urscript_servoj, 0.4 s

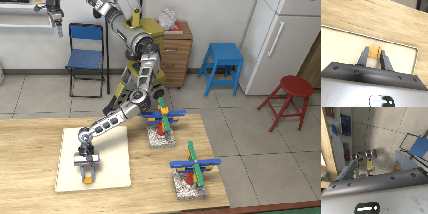R joints 133 57 -111 108 -64 98 -131, 387 -259 343, 0 0 -100, 0 -100 0, 110. L joints 71 52 -94 58 57 -63 87, 547 529 29, 20 46 -87, 91 -40 0, 32. Torso joints 391. Base. Camera 751 1262 1204, -44 -58 -69, -84 53 10
servoj([2.3211, 0.9869, -1.9378, 1.8799, -1.1105, 1.7132, -2.2915]) # right
rq_move(0) # right
servoj([1.2398, 0.9056, -1.6392, 1.0128, 0.9994, -1.0917, 1.5134]) # left
rq_move(181) # left
set_torso([0.391])
set_base([0.000, 0.000, 0.0000])

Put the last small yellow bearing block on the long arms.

servoj([2.3203, 0.9876, -1.9383, 1.8819, -1.1115, 1.7116, -2.2906]) # right
servoj([1.3580, 1.0020, -1.6522, 1.1590, 1.0219, -1.2021, 1.4956]) # left
rq_move(255) # left
set_base([0.000, 0.000, 0.0002])
